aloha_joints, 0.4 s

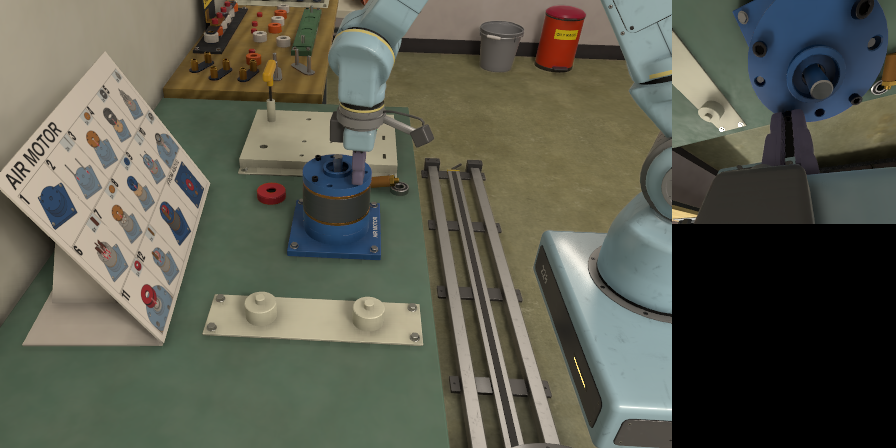R joints 31 30 13 121 -22 35 -12, 461 -154 113, 1 0 -100, -10 -99 0, 8. Torso joints 586. Base. Camera 463 624 574, 3 -81 -58, -100 -5 2
[0.545, 0.532, 0.226, 2.105, -0.380, 0.606, -0.208, 0.12, 0.586, 0.000, 0.000, 0.000]

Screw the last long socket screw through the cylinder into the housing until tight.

[0.346, 0.529, -0.027, 2.090, -0.122, 0.604, 0.502, 0.00, 0.586, 0.000, 0.000, 0.000]
